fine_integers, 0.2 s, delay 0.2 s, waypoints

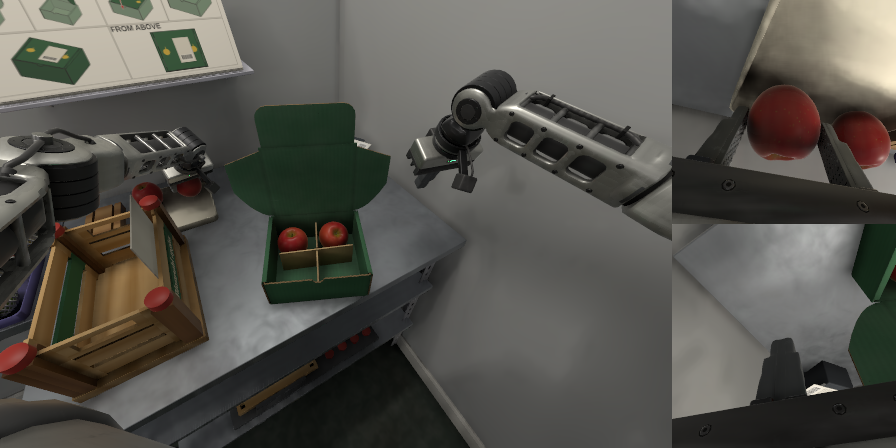R 587 -64 173, 35 17 -92, -46 89 -2, 0. L 608 565 53, 29 55 -78, -84 54 8, 69. Base. Head 13 46. Camera 119 18 497, 68 15 -72, 22 -98 0
58749,-6399,17315,-6618,26692,1092,0,60791,56519,5266,-11856,22507,5063,6853,0,0,0,2195,8007

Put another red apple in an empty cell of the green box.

58779,-6491,17377,-6616,26686,1093,355,59056,55108,9266,-13671,20472,3614,6382,-3,4,-2,2188,8006
